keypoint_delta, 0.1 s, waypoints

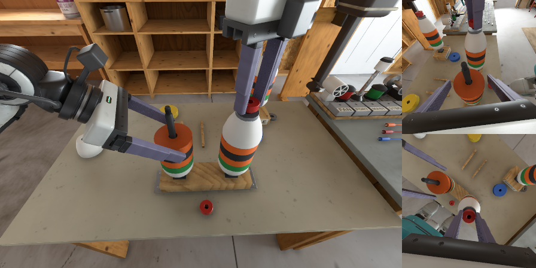R 95 180 256, 0 100 0, 84 0 54, 37. L -66 274 251, 69 69 22, 30 0 -95, 110. Base. Head 0 46. Camera 489, 0 72 69, 100 0 0

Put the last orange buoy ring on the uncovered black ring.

R500500500504501535496501466 L500499501499501498501502498 B500500500 E498499
